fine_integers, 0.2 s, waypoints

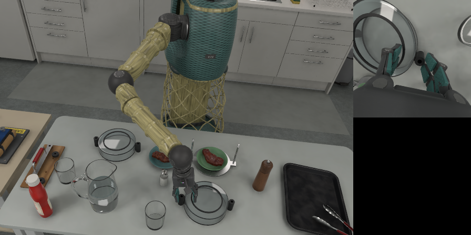R 948 -259 61, 4 16 -99, -23 -96 -17, 60. Base. Camera 1621 -478 1071, -74 16 -65, 16 99 7
94835,-25939,6063,-29525,3471,-337,5978,0,0,0

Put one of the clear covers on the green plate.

94728,-26037,6012,-29515,3474,-340,1995,-2,0,-3
